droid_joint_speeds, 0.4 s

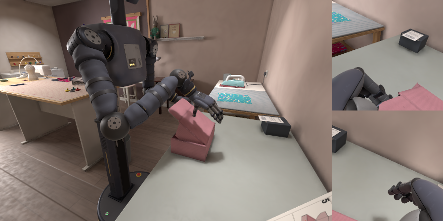R joints 35 21 -52 117 11 -87 68, 505 -15 1034, 9 26 -96, 100 -7 7, 96, tips 15 -12 123, 21 106 124, 4 106 125, -13 107 121, -28 104 102. L joints -16 18 -38 131 -42 -76 116, 405 129 973, 61 -36 -70, -51 -86 0, 1, tips 16 -35 125, 21 -53 126, 5 -49 124, -13 -52 121, -28 -49 109. Torso joints 835. Base. Camera 602 -665 1316, -39 84 -37, 91 42 -1

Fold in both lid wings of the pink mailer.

[0.31, -0.51, -0.28, -0.61, 0.27, 0.10, -0.44, 0.00, 0.000, 0.000, 0.000, 0.000, 0.000, 0.000, 0.000, 0.000, 0.000, 0.000, 0.000, 0.000, 0.000, 0.000, 0.000, 0.00, 0.00, 0.00, -0.01, -0.01, 0.01, 0.01, 1.00, 0.000, 0.000, 0.000, 0.000, 0.000, 0.000, 0.000, 0.000, 0.000, 0.000, 0.000, 0.000, 0.000, 0.000, 0.000, 0.004, 0.000, 0.000, 0.000]
